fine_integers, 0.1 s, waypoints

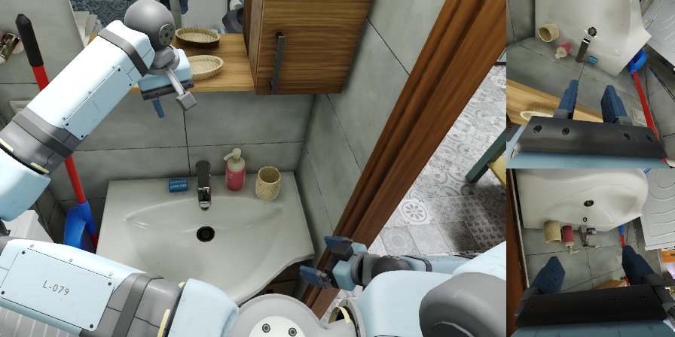R 326 160 1060, 43 66 -61, -83 56 3, 94. L 473 517 1341, 15 -5 -99, -47 88 -11, 40. Camera -58 328 1780, 66 1 -75, 10 -99 7
32566,15999,105988,-10635,20318,5553,9400,47262,51678,134148,-7343,29155,-1240,4025

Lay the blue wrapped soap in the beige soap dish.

32557,16021,105993,-10539,20368,5516,9400,46242,53988,126906,-7276,29216,-1250,4825
